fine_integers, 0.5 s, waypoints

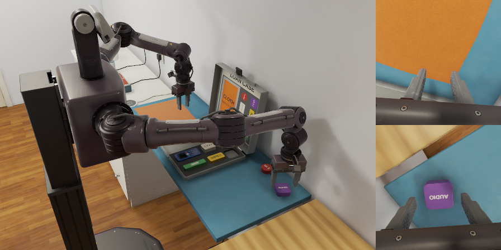R 628 -332 866, 0 0 -100, -92 38 0, 74. L 506 304 895, 0 0 -100, 96 27 0, 40. Base. Camera -62 -966 1700, 35 75 -55, 91 -42 0
62788,-33229,86593,-17444,26112,-47,7376,50591,30369,89483,-19002,-24995,55,4004,0,0,0

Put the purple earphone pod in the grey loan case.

62788,-33229,84193,-17552,26130,-75,3376,50617,30423,89446,-19080,-24935,1,4004,-5,33,0
